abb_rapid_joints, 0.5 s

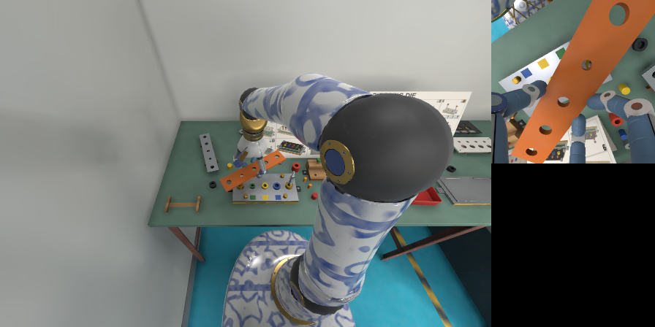R joints -25 7 -5 115 1 58 -12, 407 128 168, -1 -1 -100, 85 53 -1, 44, tips 0 -42 147, 16 17 142, -15 17 142. Torso joints 520. Base. Camera 15 151 687, 61 0 -79, 0 -100 0
MoveAbsJ [-25.3,7.1,-5.2,114.8,0.5,58.5,-12.1], vmax, fine, tool0;
g_MoveTo 43.6;
Set_thumb [0.0,-42.4,146.5];
Set_index [16.0,17.5,142.5];
Set_middle [-15.4,17.4,142.5];
Set_torso [519.9];
Set_base [0.0,0.0,0.0];

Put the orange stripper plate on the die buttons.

MoveAbsJ [-22.3,7.0,-9.4,114.8,0.8,58.8,2.3], vmax, fine, tool0;
g_MoveTo 28.7;
Set_thumb [0.0,-16.8,138.6];
Set_index [6.3,3.5,135.6];
Set_middle [-7.2,1.7,135.5];
Set_base [0.0,-0.1,0.0];
